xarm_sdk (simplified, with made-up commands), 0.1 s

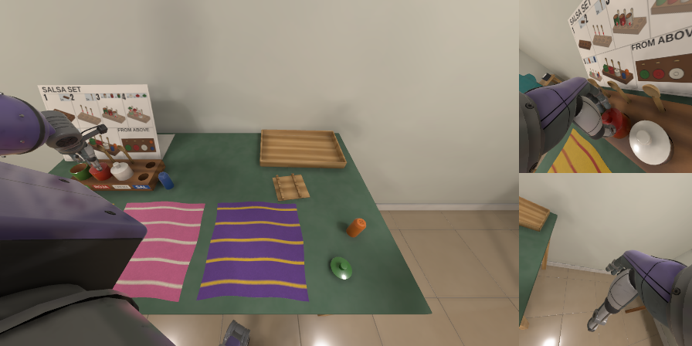R 458 -440 313, 0 0 -100, 100 0 0, 96, tips 15 -12 123, 21 106 124, 4 106 125, -13 107 122. L 246 754 102, -5 6 -100, -17 -98 -5, 34, tips 15 -22 124, 24 -71 125, 7 -72 125, -10 -41 63. Base. Head 28 48. Camera 137 37 536, 59 31 -74, 47 -88 0
right.set_servo_cartesian([458.0, -439.7, 312.8, 179.9, -0.1, 89.9])
right.set_gripper_position(850)
right.move_thumb(15.0, -12.0, 123.1)
right.move_index(21.1, 105.6, 124.2)
right.move_middle(4.0, 106.3, 125.3)
right.move_ring(-12.5, 106.7, 121.6)
left.set_servo_cartesian([245.6, 754.2, 101.6, -177.3, 3.3, -9.8])
left.set_gripper_position(304)
left.move_thumb(15.1, -21.9, 124.5)
left.move_index(24.2, -70.8, 125.1)
left.move_middle(6.8, -71.8, 125.3)
left.move_ring(-9.9, -40.9, 63.0)
base.move(0.0, 0.0, 0.0)
head.move(28.1, 48.1)

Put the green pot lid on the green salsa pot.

right.set_servo_cartesian([458.1, -439.5, 312.6, 179.9, -0.1, 89.9])
left.set_servo_cartesian([245.6, 754.2, 101.7, -177.3, 3.3, -9.8])
left.set_gripper_position(301)
left.move_thumb(15.2, -21.6, 124.4)
left.move_index(24.2, -71.1, 125.1)
left.move_middle(6.8, -71.4, 125.3)
left.move_ring(-9.9, -40.8, 64.8)
base.move(0.0, -0.1, 0.0)
